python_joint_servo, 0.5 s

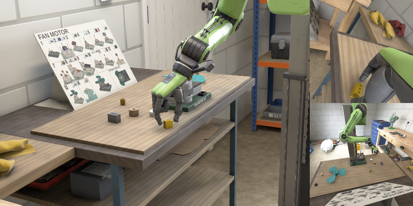R joints -42 38 131 -55 48, 283 -291 40, 1 -1 -100, 97 -25 1, 23, tips 15 21 125, 15 73 126, 6 44 74, -10 40 66. Torso joints 790. Base. Camera 1170 695 491, -62 -73 -29, -75 66 -4
arm.servo_j([-0.725, 0.661, 2.282, -0.964, 0.843])
arm.gripper.move(0.023)
arm.move_thumb(0.015, 0.021, 0.125)
arm.move_index(0.015, 0.073, 0.126)
arm.move_middle(0.006, 0.044, 0.074)
arm.move_ring(-0.010, 0.040, 0.066)
torso.move(0.790)
base.move(0.000, 0.000, 0.000)

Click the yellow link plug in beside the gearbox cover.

arm.servo_j([-0.727, 0.658, 2.276, -0.954, 0.834])
arm.gripper.move(0.018)
arm.move_thumb(0.015, 0.026, 0.125)
arm.move_index(0.015, 0.068, 0.126)
arm.move_ring(-0.010, 0.041, 0.066)
